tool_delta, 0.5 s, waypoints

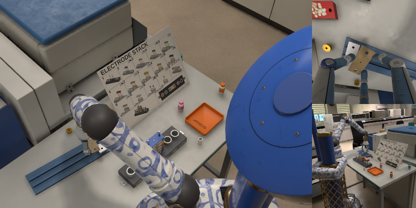R -261 1185 780, 0 100 1, -89 0 -46, 46, tips 0 -33 147, 26 15 146, -26 16 146. Base. Camera 2111, 0 77 64, 100 0 0

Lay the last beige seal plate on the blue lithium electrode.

R543409430501501562485t500506498i498496499m502496499 B500500500
